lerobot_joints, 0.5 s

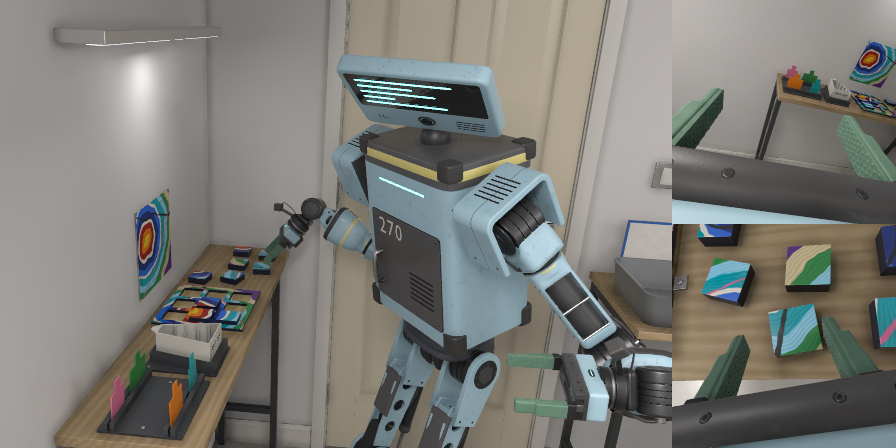R joints -18 4 68 126 48 -77 156, 162 -597 64, 60 -29 -75, -44 -90 0, 71. L joints -24 27 68 111 128 -83 117, 230 506 258, 77 -63 -7, -63 -78 5, 110. Torso joints 508. Base. Camera 919 1077 782, -49 -82 -31, -87 50 5
{"right_j1.pos": -18.0, "right_j2.pos": 3.9, "right_j3.pos": 68.0, "right_j4.pos": 126.1, "right_j5.pos": 47.6, "right_j6.pos": -76.7, "right_j7.pos": 156.5, "right_grip.pos": 64, "left_j1.pos": -23.7, "left_j2.pos": 27.5, "left_j3.pos": 68.0, "left_j4.pos": 110.9, "left_j5.pos": 128.4, "left_j6.pos": -83.0, "left_j7.pos": 117.4, "left_grip.pos": 100, "t1.pos": 507.5, "forward.pos": 0.0, "left.pos": 0.0, "turn_left.pos": 0.0}

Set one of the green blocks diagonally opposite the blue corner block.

{"right_j1.pos": -17.6, "right_j2.pos": 3.1, "right_j3.pos": 68.1, "right_j4.pos": 125.1, "right_j5.pos": 46.6, "right_j6.pos": -75.2, "right_j7.pos": 156.2, "right_grip.pos": 64, "left_j1.pos": -23.7, "left_j2.pos": 27.5, "left_j3.pos": 68.0, "left_j4.pos": 110.9, "left_j5.pos": 128.4, "left_j6.pos": -83.0, "left_j7.pos": 117.4, "left_grip.pos": 100, "t1.pos": 507.6, "forward.pos": 0.0, "left.pos": 0.1, "turn_left.pos": 0.0}
